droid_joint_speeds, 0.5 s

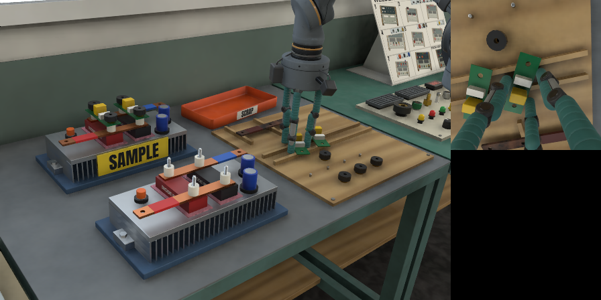R joints 46 58 55 91 -10 40 -55, 67 -513 26, 0 1 -100, 87 50 1, 44. Torso joints 803. Camera 829 139 494, -58 -68 -45, -78 63 6

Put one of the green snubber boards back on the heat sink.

[-0.06, -0.03, -0.30, 0.11, -0.06, 0.22, -0.04, 0.68, 0.000]
